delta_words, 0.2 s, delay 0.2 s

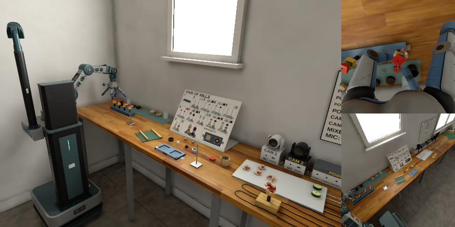R -570 574 2152, 0 100 0, 13 0 99, 40, tips 0 -30 157, 122 0 140, 0 30 157, -123 0 139. Base. Camera 1558, 1 33 94, 100 -2 0

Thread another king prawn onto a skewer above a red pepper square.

R left 9 up 70 near 42 tipleft 1 open 1t500500500i501500498m500500500r499500499
